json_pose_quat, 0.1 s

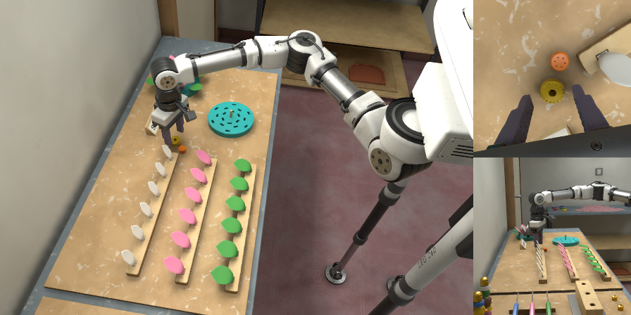R 806 -135 846, -1 0 -100, 34 94 -1, 51. Base. Camera 534 580 1652, 7 -63 -77, -99 -16 4
{"arm": {"position": [0.806, -0.135, 0.846], "rotation": [0.007, -0.171, -0.985, 0.002], "gripper": 0.051}, "base": [0.000, 0.000, 0.000]}

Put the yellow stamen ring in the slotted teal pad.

{"arm": {"position": [0.807, -0.134, 0.832], "rotation": [0.007, -0.170, -0.985, 0.002]}}
